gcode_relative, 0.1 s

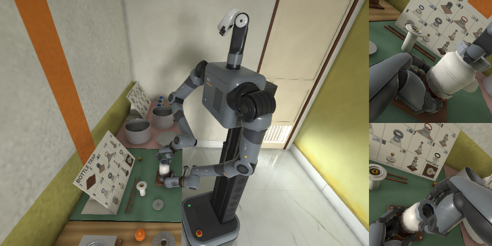R 366 -79 156, 2 1 -100, 71 -71 1, 47, tips 18 14 124, 26 78 125, 6 77 125, -14 43 57. L 365 -67 42, 16 -91 -37, -97 -22 12, 35, tips 16 -12 124, 27 -82 125, 6 -45 64, -14 -43 57. Base. Camera 501 663 930, -28 -79 -54, -95 30 4

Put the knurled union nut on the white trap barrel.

T1 G91 G1 X0.0 Y0.0 Z0.0 A0.0 B0.0 C0.0 S32.1
T2 G91 G1 X0.0 Y0.0 Z0.0 A0.0 B0.0 C0.0 S19.5
T2 M100 (thumb) 1.6 -0.7 0.0
